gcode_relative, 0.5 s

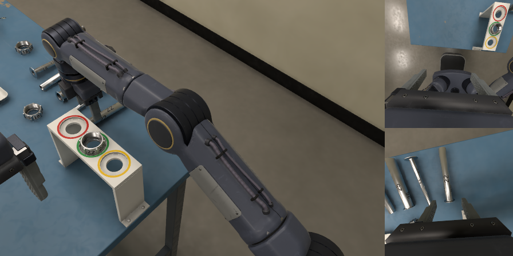R 685 -224 72, -1 -8 -100, -99 10 0, 62. L 365 97 398, 0 0 -100, 0 -100 0, 110. Base. Camera 135 79 749, 36 -51 -78, -75 -66 8

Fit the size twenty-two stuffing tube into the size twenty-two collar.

T1 G91 G1 X0.1 Y-2.4 Z-30.8 A0.0 B0.1 C2.5 S51.6
